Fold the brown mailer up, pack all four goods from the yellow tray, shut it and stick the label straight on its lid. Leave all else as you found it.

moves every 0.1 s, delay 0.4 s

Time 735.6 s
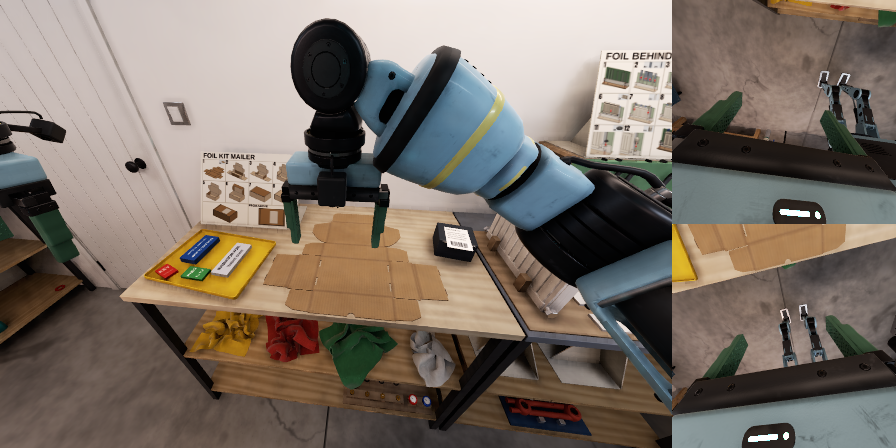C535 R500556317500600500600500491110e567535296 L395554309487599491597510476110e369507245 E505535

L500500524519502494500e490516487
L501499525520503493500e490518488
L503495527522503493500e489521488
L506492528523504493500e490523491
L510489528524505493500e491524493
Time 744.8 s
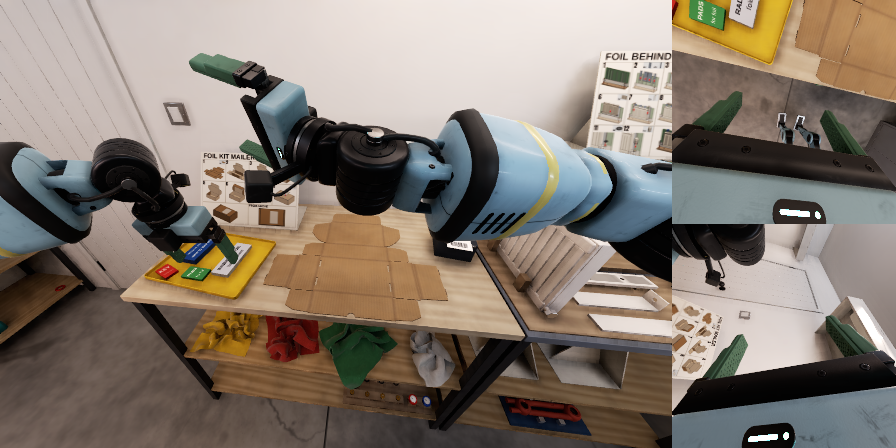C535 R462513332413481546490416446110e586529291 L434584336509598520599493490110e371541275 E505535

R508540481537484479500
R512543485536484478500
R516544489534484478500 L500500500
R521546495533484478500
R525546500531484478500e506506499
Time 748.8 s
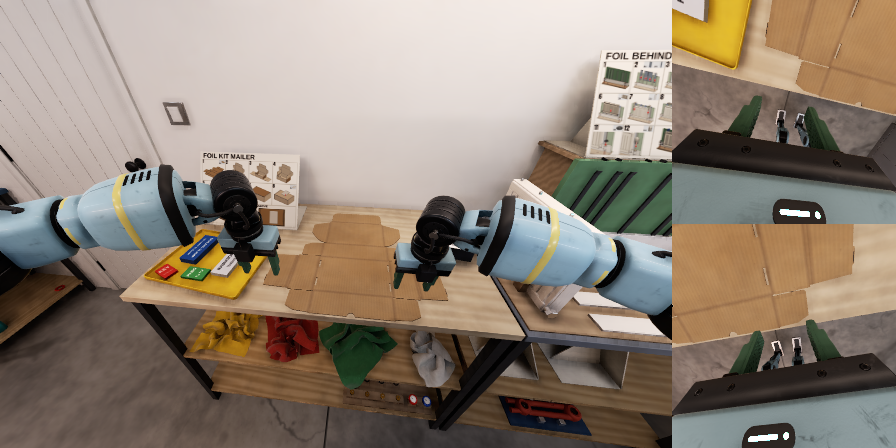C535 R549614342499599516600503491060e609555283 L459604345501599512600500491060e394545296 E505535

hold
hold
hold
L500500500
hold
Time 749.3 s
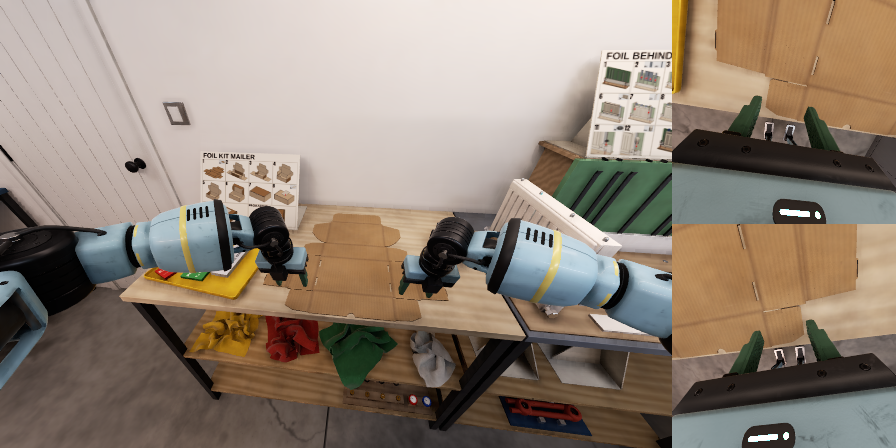C535 R553622345495598521599507492060e612560280 L472622352508598519599494489060e403555301 E505535

R500502500 L500503500
R502516498500501500500 L500517499
R504531497 L499531499500501500500
R504533498500501500500 L499533499
R503526499 L499526500
R501519499 L500519500
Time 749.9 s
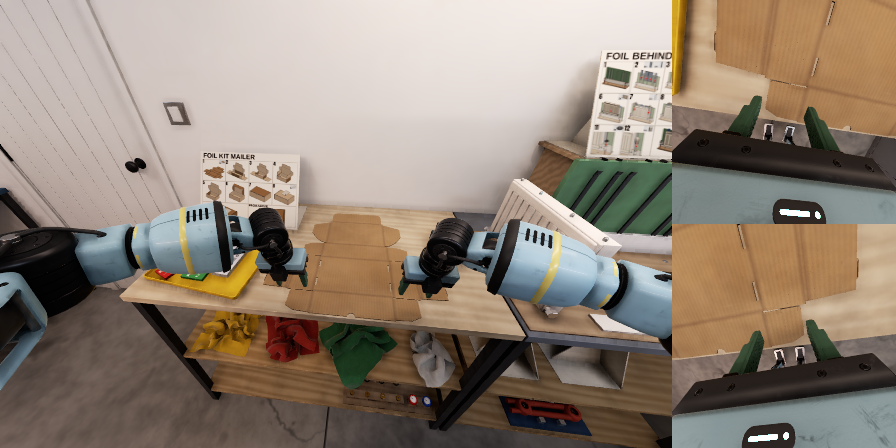C535 R553623345495598521599507492060e612560280 L472624353509598520599493489060e403556301 E505535

R500514499 L500514499500501500500
R500509500 L500507500
hold
hold
R498505500 L502503500
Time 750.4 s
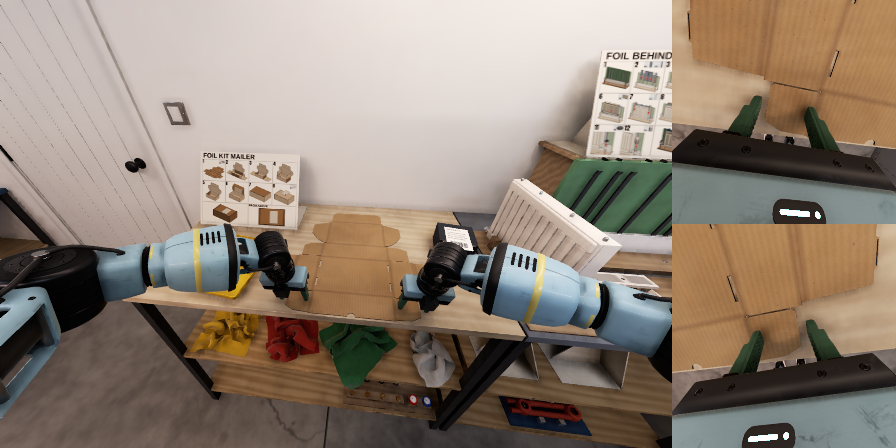C535 R555637344496598521599506491060e612567279 L472638352509598520599493487060e404563301 E505535

R495501500 L505501500
R492501501 L507500499
R490500499 L509500497
R492500488 L504500487
R494500474 L499500474
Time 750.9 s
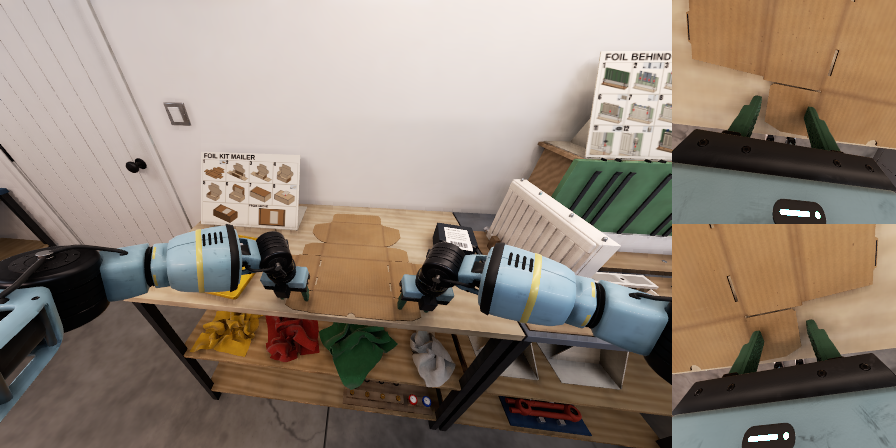C535 R555637344497598521599505491061e611567280 L472638352508598520599495487061e405563301 E505535

R494501461 L497501461
R494500454 L496501453e480497490
R494500451 L495501451
R495499454 L494500455
R496501460 L495501460
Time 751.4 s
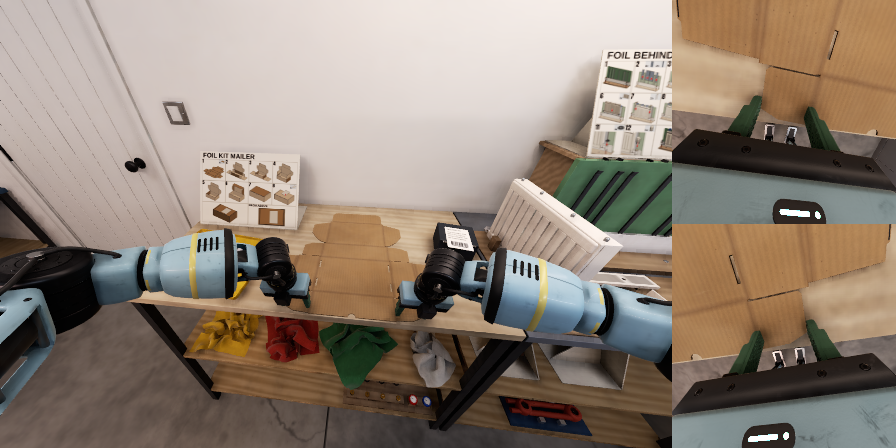C535 R552637337496598522599506491061e613567278 L473638344509598520599494487061e403563299 E505535

R497501469 L496500469
R499500482e504498496 L498500483
L498500495
R505500500 L495501501
R508498499 L490498502
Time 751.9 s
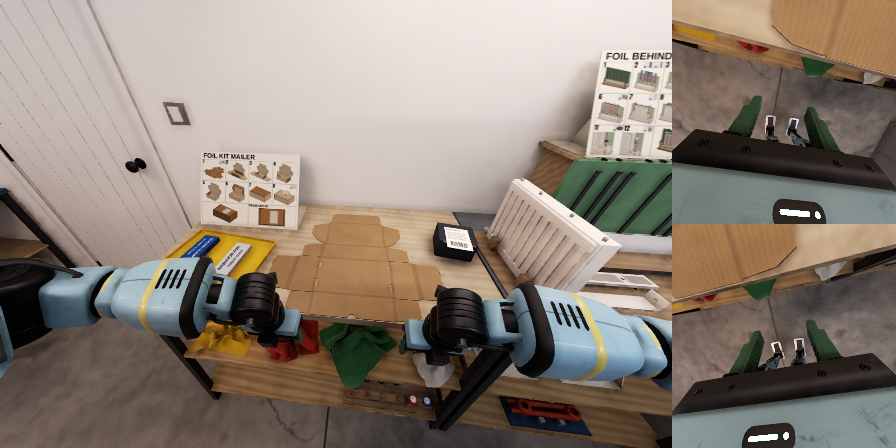C535 R549637313495598522599507491060e621568271 L471638321510597520599493487060e393563294 E505535

R501484499500501499500 L490484502
R488472499502501498500 L493471507501500498500
R467480499505500497500 L496475524504500491500
R452495498507501495500 L498486542508499482495
R452502498507501495500 L498493552509499478500e481504483
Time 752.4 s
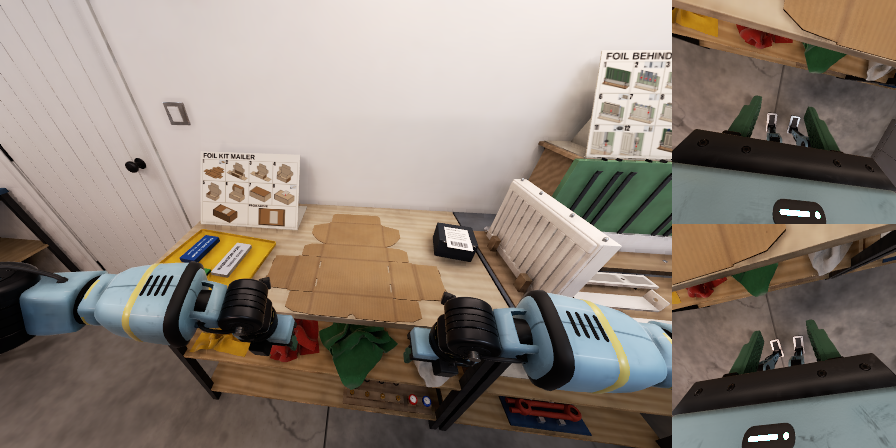C535 R551636310496598521599506491060e623567269 L467637318509598520599493487060e390563292 E505535

R462501499506501497500 L498494555510500477500e486505487
R481501499 L500493555511500476500e492509490
R495501499501500499500 L500494555511499476496e497513494
L499493553510499478500
L497496548509499480500
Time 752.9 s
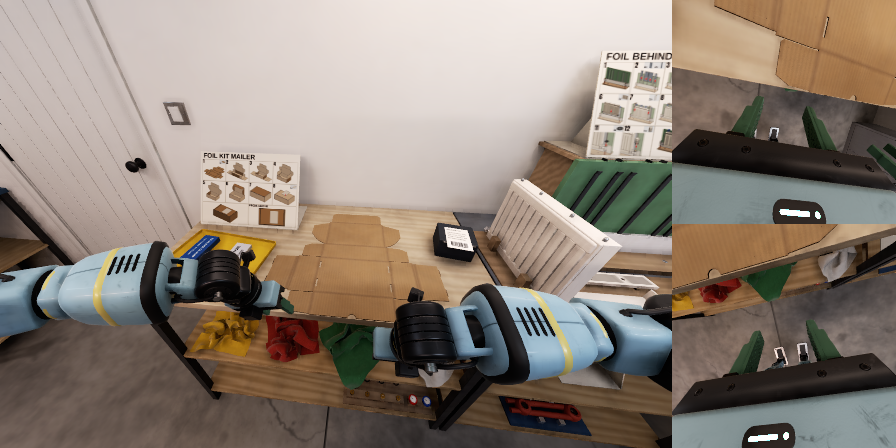C535 R531629309503595532599501490060e609568281 L466627337534589530594469486055e382560286 E505535

L497493544509499482500e509530499
L497496536508499485500
L498499522505499490500
L499499509
hold
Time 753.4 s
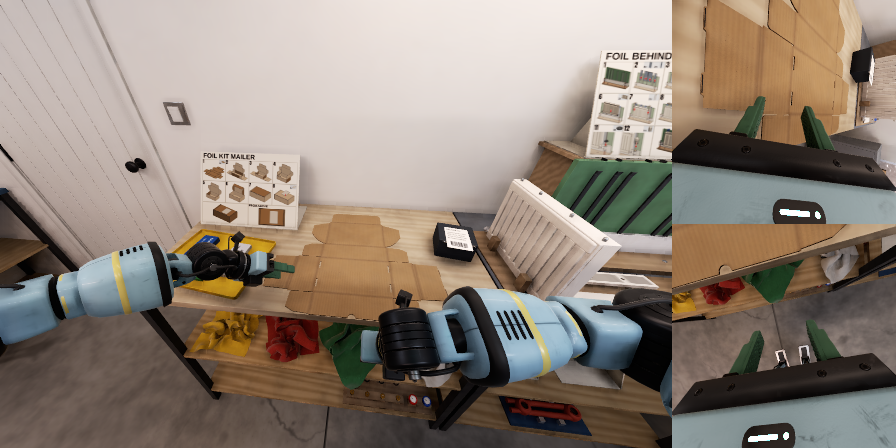C535 R528629309504594534599500489060e602569285 L465623365565562544575437478051e381567284 E505535

hold
hold
hold
hold
R510499512499500501500 L505504490496500509500
R520499524498500502500 L508507480491501519505
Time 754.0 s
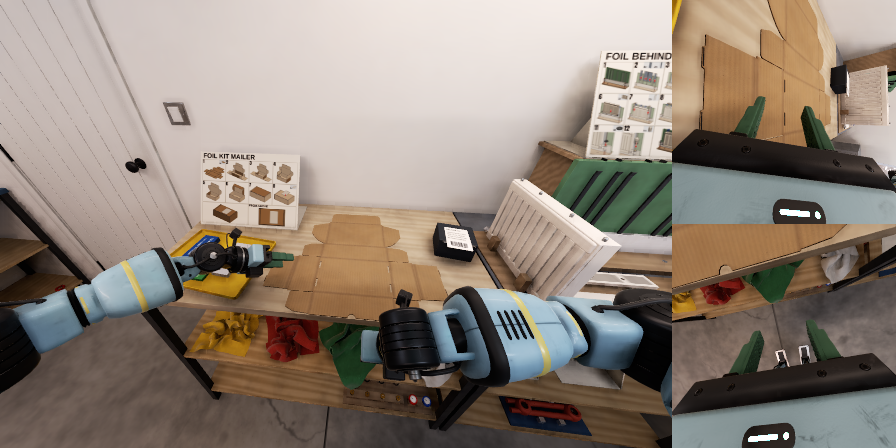C535 R528629309504594534599500489060e603569285 L465622373571551548567430475051e384576283 E505535

R528498532497499503500 L508507477489501525500
R534498538496499503500 L508510475487500527500
R537497543495499503500 L507508474487500528500
R537497544495499503500 L506507473487500528504
R535502542496499503500 L506510475488500526500
R531510538497499502500 L507516477489501523500
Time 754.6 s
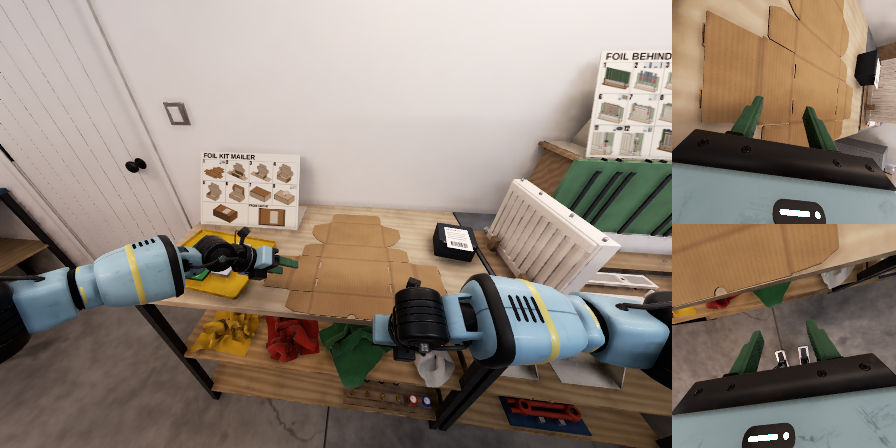C535 R535629318502595531599502490060e609566281 L467625366557571541582446480056e386565288 E505535

R520518526498499501500 L506522484492501516500
R506523511 L505525493497500507500
R499519501500500500500 L502521497
R498509499
L500501500
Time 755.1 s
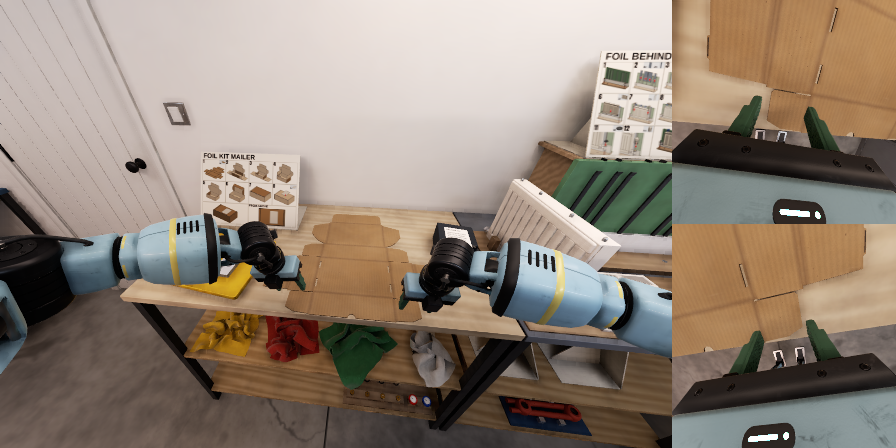C535 R555630341496597522599506491060e615564278 L470630353515596523598487488060e400557299 E505535

hold
hold
R495501500 L503501500
R491501500 L505501500
R488501500 L507501499
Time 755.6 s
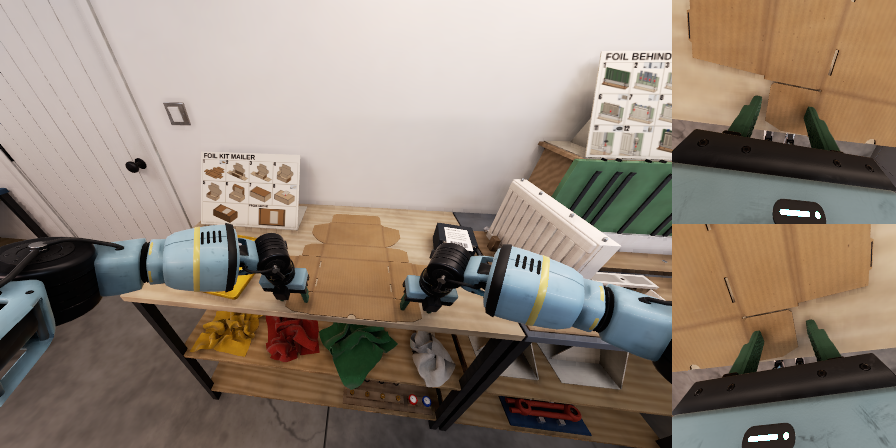C535 R556637343496598521599506491060e613567278 L472638351509597520599493488060e404560301 E505535

R489501500 L507500499
R492501500
hold
hold
R496501491e504497498 L501500491
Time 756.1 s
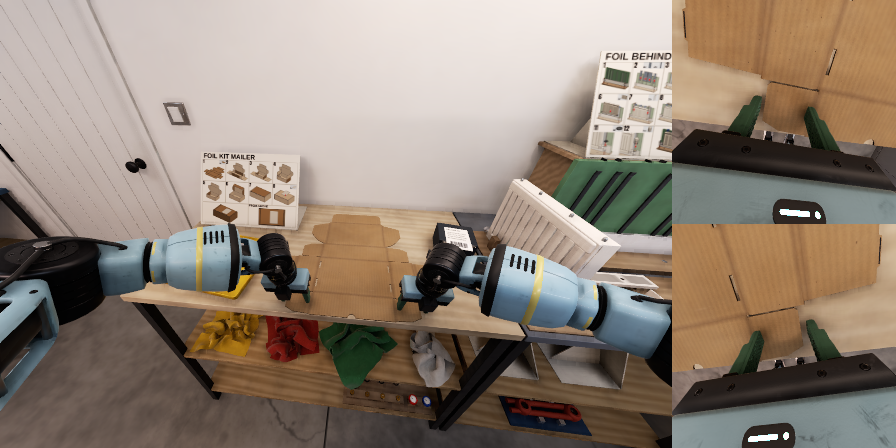C535 R554637343496598521599506491060e611568280 L473638351509598520599494488061e406560302 E505535

R495501481 L500500481
R494500471 L499500472
R494500465 L498500467499501499500
R494500462 L498500463
R496500462499501501500 L496501463
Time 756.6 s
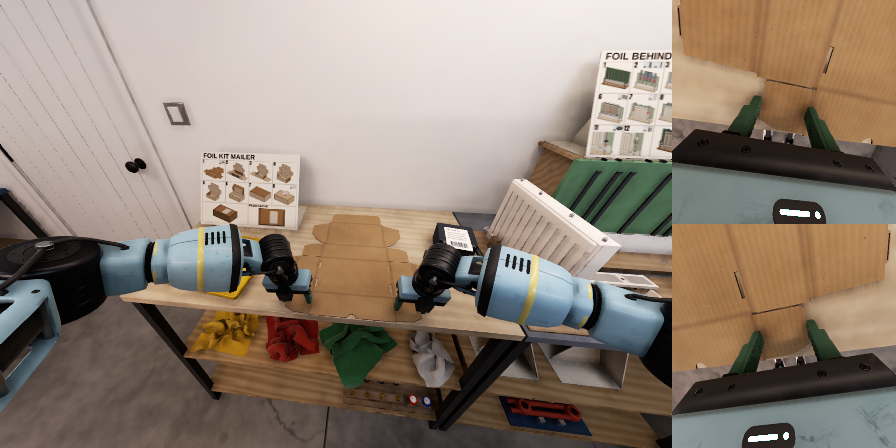C535 R552637342497598521599505491061e611567280 L474638349509598520599494488061e405560301 E505535

R496500463 L496501464
R497500465 L496500466e489498494
R498500471 L496500471
R498500478 L497500478
R499500488 L499501488
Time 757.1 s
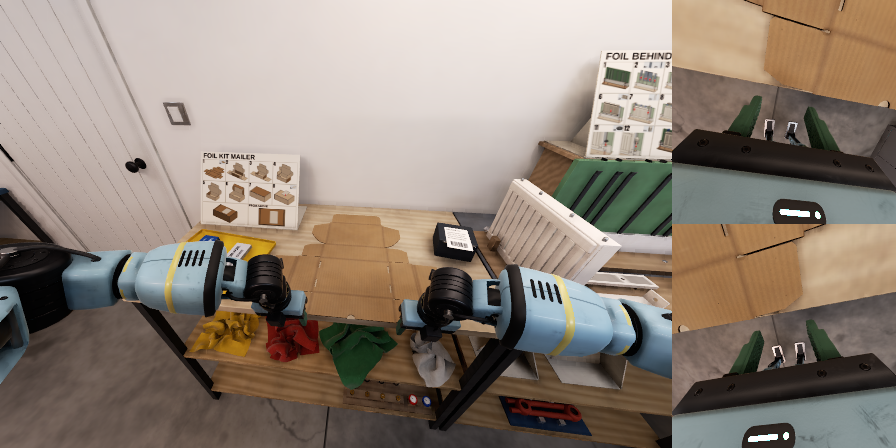C535 R550637324495598521599507491060e618567274 L472638332509598520599493487060e397560297 E505535

L499501497
R505501499 L495500501
R508498499 L490497501
R501484499501500499500 L490484502
R488472500503500498500 L493472507501500499500
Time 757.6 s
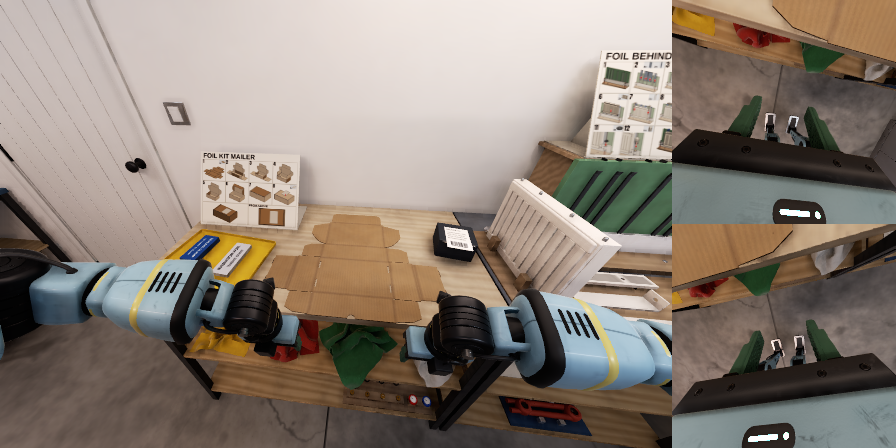C535 R548637310495598521599507491060e622568270 L471638318510598520599493487060e393559295 E505535

R467480499505501497500e475495525 L496475524504500491500
R452495498507501495500e457504536 L498485542507500482495
R452501498507501495500 L498492553510499477500
R463501498506501496500 L498494555511499476500
R481501499 L499494555511500477500e492509491
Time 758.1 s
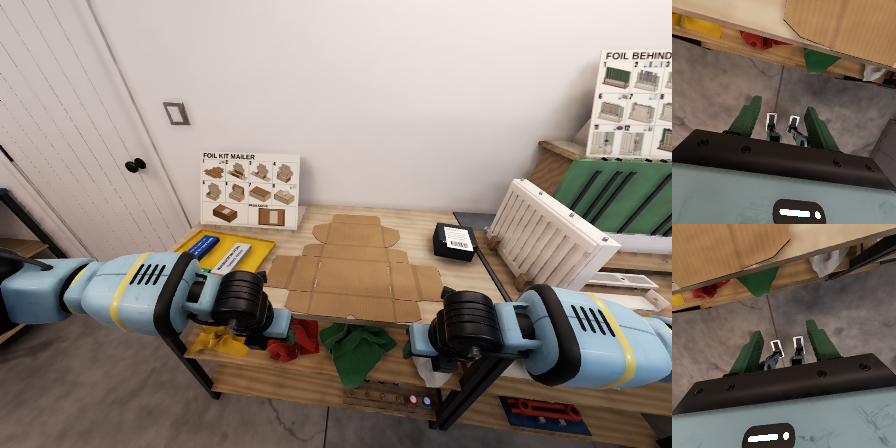C535 R548631310496597523599506491060e622566271 L467631320510597521599492487060e389556292 E505535

L500493555510500477496
R500500500 L499494551510499478500
L498494548510499480500e505525499
L497495542509499482500e508532499
L497496536507499485500e510534498
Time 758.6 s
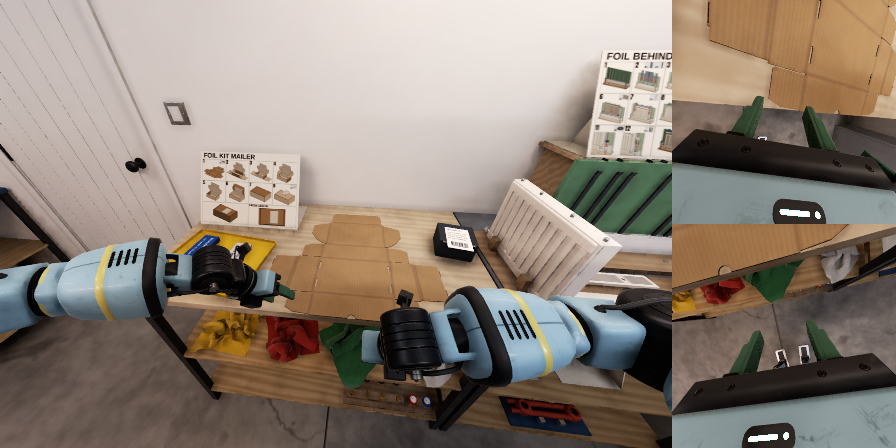C535 R528629309504594534599500489060e603568285 L466626346546582536589457483055e380559285 E505535

L498498524505499490500e509525499
L499499510
hold
hold
hold
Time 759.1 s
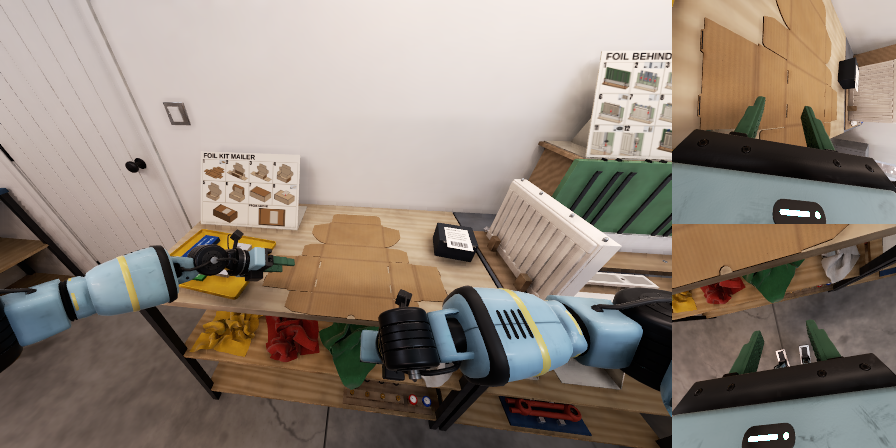C535 R527629309504594533599500489060e603568285 L465623370569555547570432476051e384572284 E505535

L500501500
hold
R502500503 L501501498499500502500
R510499512499500501500 L504504489495500510500
R518499522498500502500 L506506481492501518505
R526499530497500502500 L507507478490501523500
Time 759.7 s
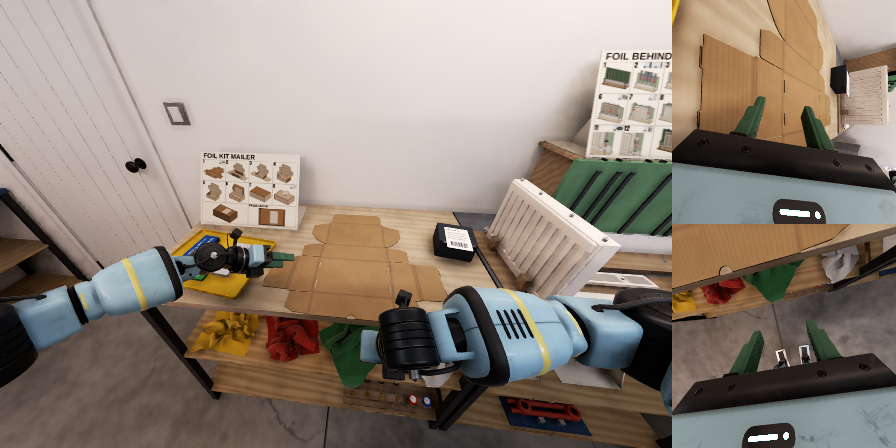C535 R527629309504594533599500489060e602568285 L465622373571551548567430475051e384575284 E505535

R532498538496499502500 L507509475488500527500
R535497543495499503500 L506508474487500528500
R535497544495499504500 L505507473487500528504
R532502541496499503500 L505510474488500527500
R529510537497499502500 L506515477489501523500
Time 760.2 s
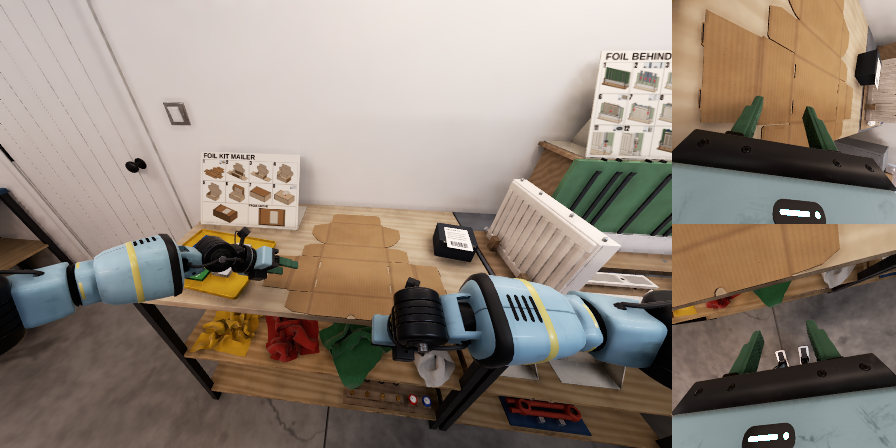C535 R535629318502595530599501489060e608566282 L467625366557571541581446480056e386562289 E505535

R518518525498500502500 L506522484492501515500
R504523511499500501500 L506526492496500507500
R496519502 L505521497
R493508500 L506508499
R492501500 L507501499
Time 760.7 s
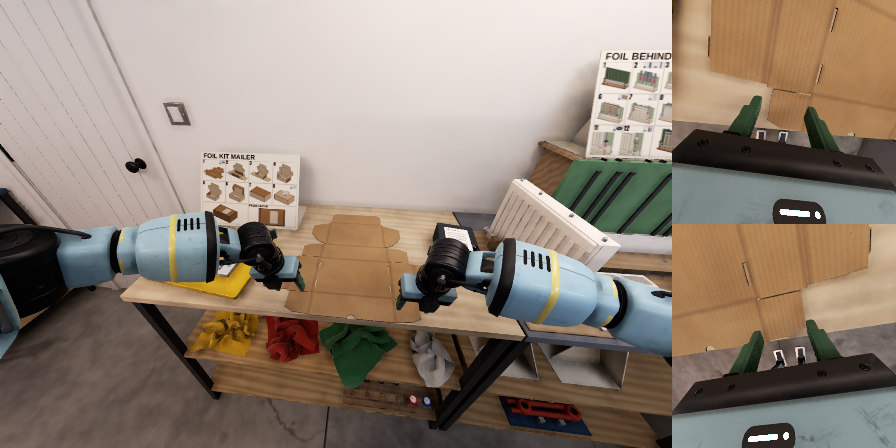C535 R553630340496598522599506491060e614564279 L470630353515596523598488487060e400553300 E505535

R492501500 L508501499
R494501500 L507500500
hold
hold
R494500491 L503500491
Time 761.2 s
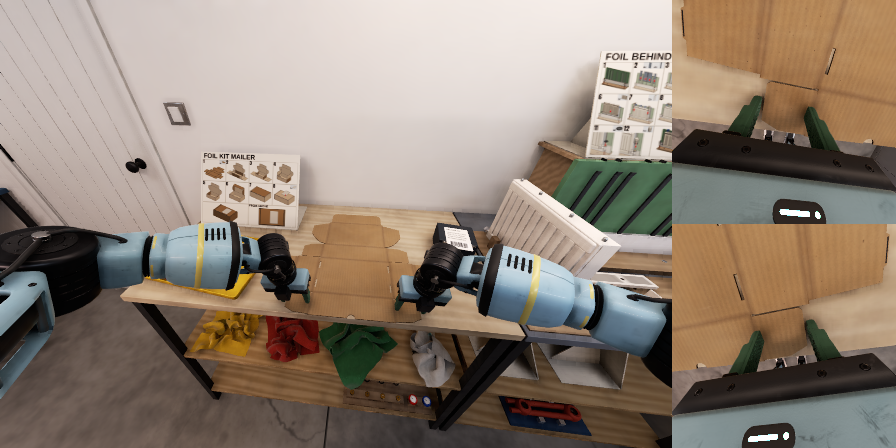C535 R552637343496598521599506491060e611568280 L473638351509598520599494488061e407556302 E505535

R493500481 L502500481
R493500472 L501500471
R492500466 L501500465
R492500462 L500500462e486497494
R492500461 L501500462e487497494
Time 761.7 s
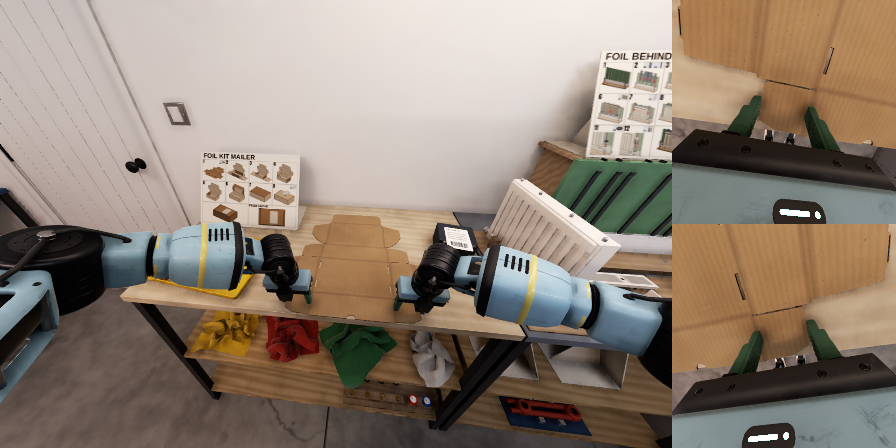C535 R552637342497598521599505491061e611567280 L473638349508598520599495488061e407556302 E505535

R493499462 L501500463e489499494
R492499465 L501499465
R493499470 L501499470
R494499476 L501500476
R495500486e502498499 L502500486
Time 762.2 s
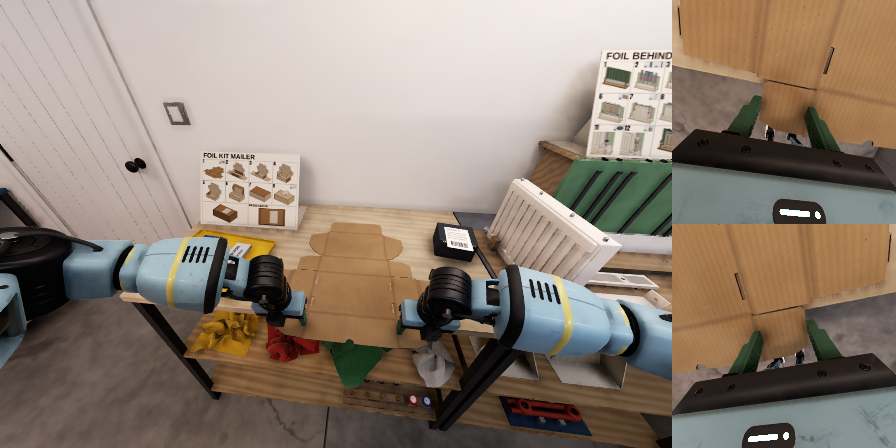C535 R550637324497598521599505491061e618568274 L472638332508598520599495488062e399554299 E505535

R497500495e501497500
R502499499 L498499499
R506496498 L492496501
R500484498501500500500 L490484502
R488472499502501499500 L493472507501501498500
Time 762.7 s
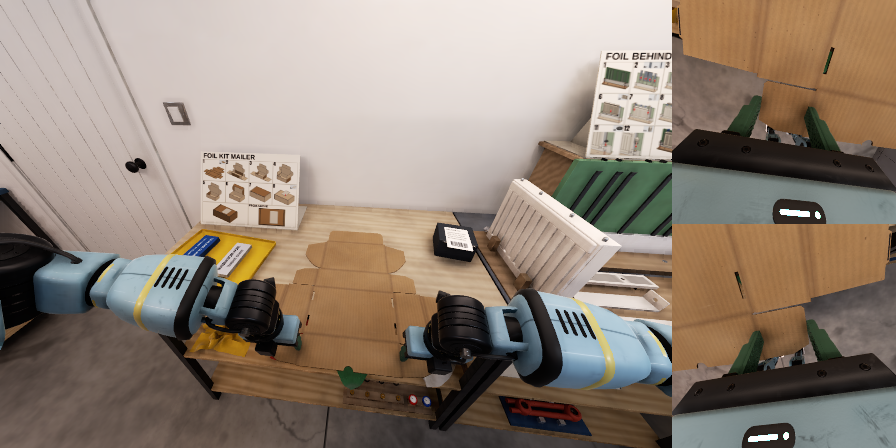C535 R549637311497598521599505491061e621568271 L470638318508598520599495488061e395555297 E505535

R468480499505501497500 L496475524504500490500
R452495498507501495500 L498485542507499482495
R452501498507501495500 L497492552509500478500e478507482
R463501498506501496500 L498494555511500476500e485510486
R481501499 L500494555511499476500e490512490
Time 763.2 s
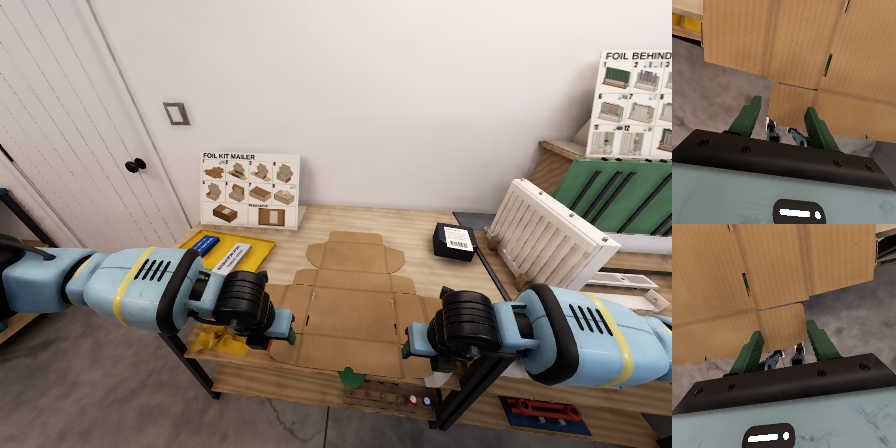C535 R547631310496597523599506490060e622565271 L467631320510597521599492487060e390551294 E505535

R494500499 L499494554511499477496
R500500500501500500500 L498493550510499479500
L498494545509499481500
R500500500500500500500 L498495541508499483500e505534498
L497496536507499485500
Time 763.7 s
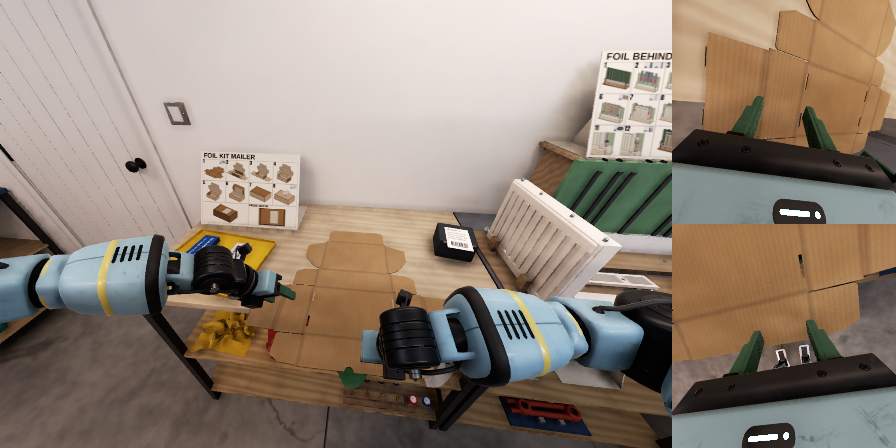C535 R527629309504594533599500489060e603569285 L467626346546582535589457484055e381555286 E505535

L497497526506499489500
L499498513
L501500503501500498500
L500500500
hold
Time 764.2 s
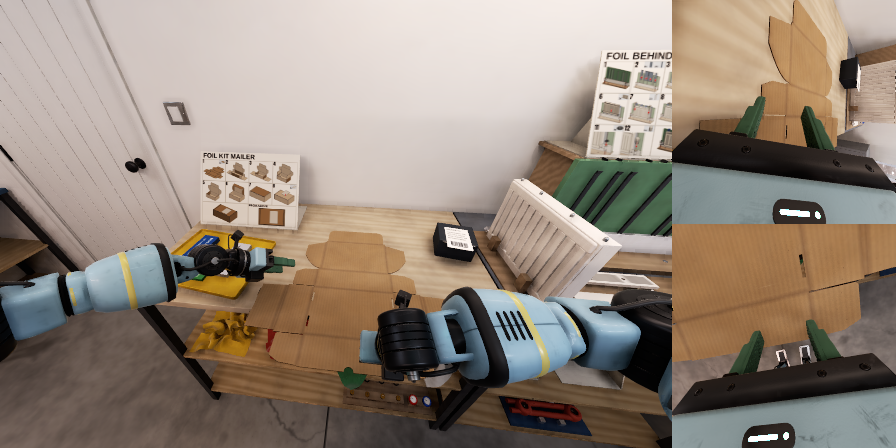C535 R527629309504594534599500489060e602569285 L466623370569556546570433477051e383569285 E505535

hold
hold
R501512500
R502524500
R502526500
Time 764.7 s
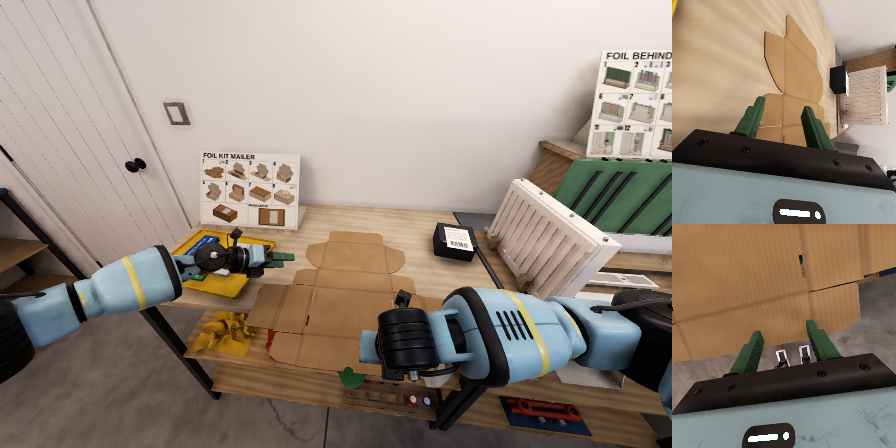C535 R527629309504594534599500489060e602569285 L465622373571551548567430475051e384573285 E505535

R501523501 L501501500
R500521502 L506506500500500501500
R500518503 L512513500501500502500e509508504
R501510502 L515515501501499502500e511509505
L515515501500499502500
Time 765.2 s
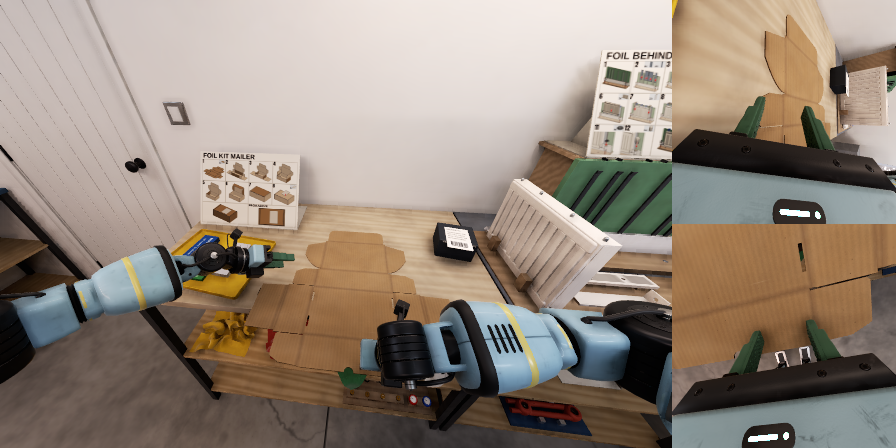C535 R528638309504594534599500489060e602573284 L465622373571551548567430475051e384573285 E505535

L516509500
L516504499500500501481
L509500498
L500497499500500500463
R499500500 L498494499
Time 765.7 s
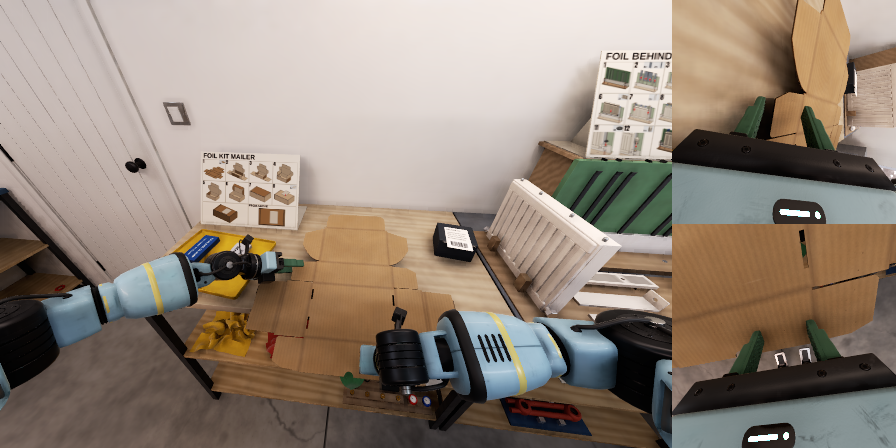C535 R528645310504594534599500489060e602577283 L472629373569553549569432475051e389576287 E505535

L501491497499500500479
L504486495
L505486495
L504490497
hold
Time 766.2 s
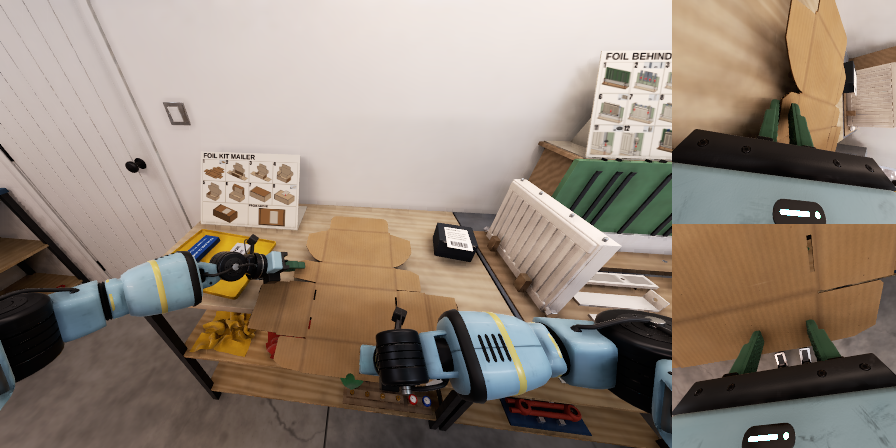C535 R528644310504594534599500489060e602577283 L475627373569552549569432475011e390575289 E505535

hold
hold
R501494500 L502499497501500506500
R502487500 L504498496502499511500
R502484501 L505495496502499512500
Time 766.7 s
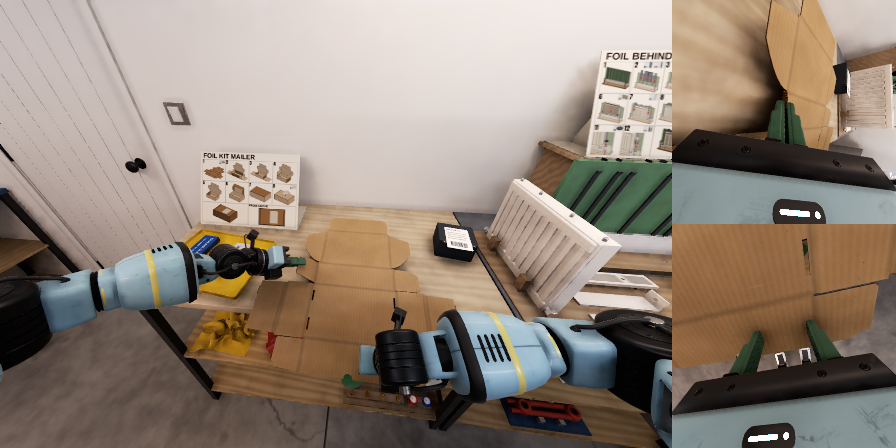C535 R528644310504594534599500489060e601577283 L477622371569553550569432476002e389569290 E505535

R503485501500500500511 L505496497502498512500
R514479511 L506495499503496516500
R528472524500500500513 L508495499503494521500
R536471533500500501500 L509495499503493524500
R537475537500499503500 L510497498503493524500
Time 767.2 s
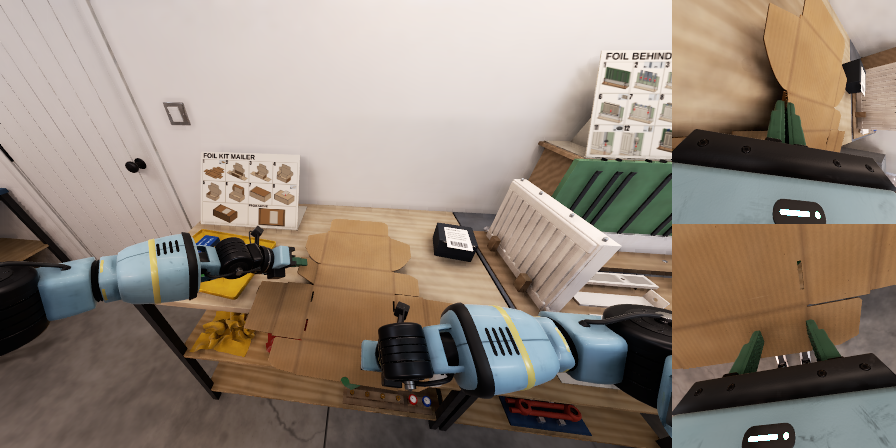C535 R529639310504594534599500489061e602574283 L478621370560561553579443476002e390564292 E505535

R532482543502499507500 L510499498503494524500
R526490550503498511500 L509499499503494524500
R523494554503498514500 L506500499502495516500
R522495555504498515500 L503500500500498506500
R521495555504498515500
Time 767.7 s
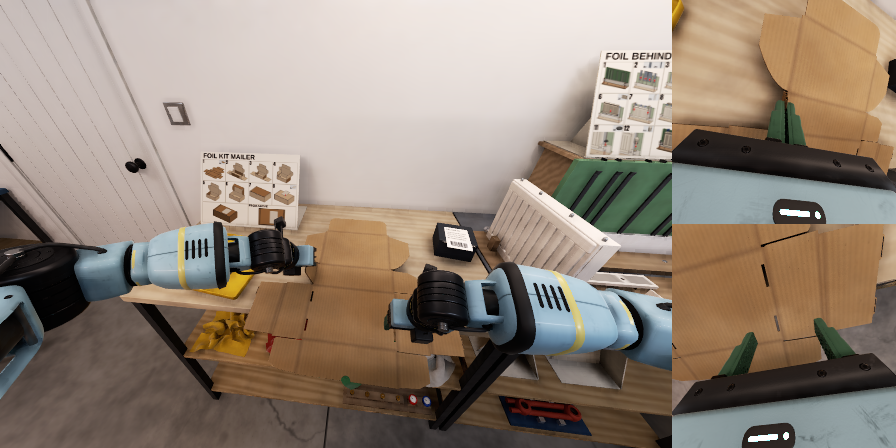C535 R545625326500594534599503490080e614564278 L483618369525575561597481484002e400561299 E505535

R520495553504498514500 L499500500500500500500
R510504541503498510500
R497517524502499505500
R488523512501500502500e486509510 L500500500
R486523507
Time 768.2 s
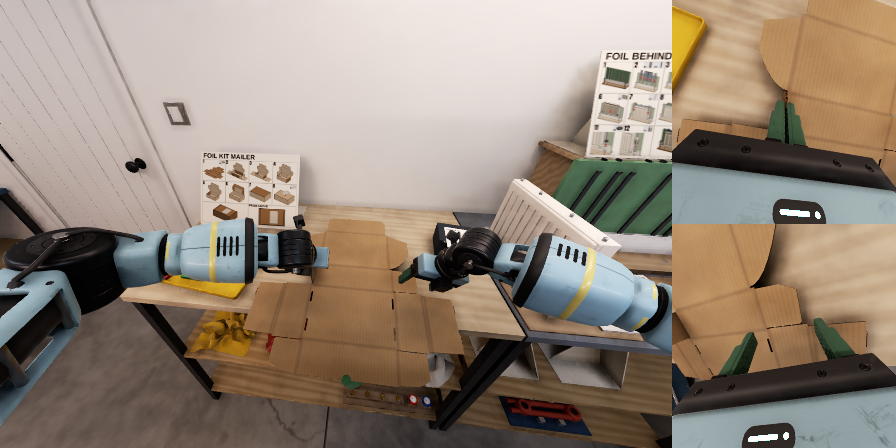C535 R558622355475589539595530495080e620564273 L485618369508577564599500489002e412558304 E505535

R486513504
R486504501
R491497500498500499500 L500503502497500501500
R494494500495501497500 L500507505494500501500
R495493501493501495500 L501510506491500501500
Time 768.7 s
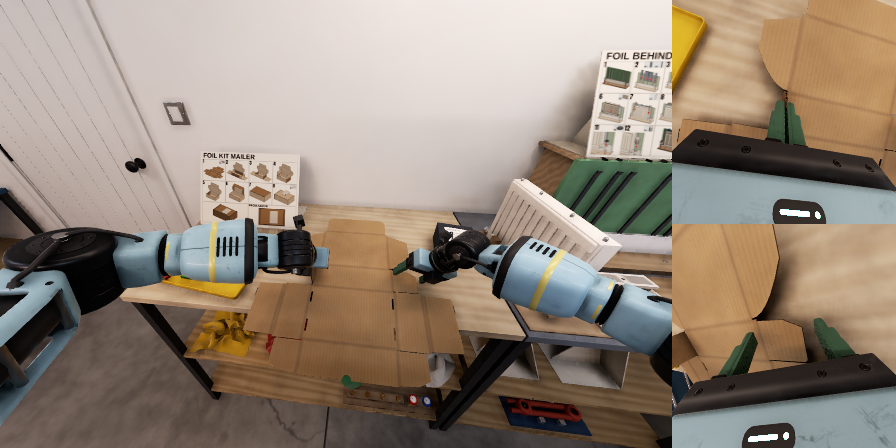C535 R555631365468586540593537497080e613569277 L485618368508577564599500489002e412558304 E505535

R493493501492500494500 L502512506489500501500
R490494502491500493500 L503512506489500500500
R487496503491500491500 L503510505490500500500
R485497503493500490500 L501507504492500500500
R484496503495500491500 L501505502495500500500
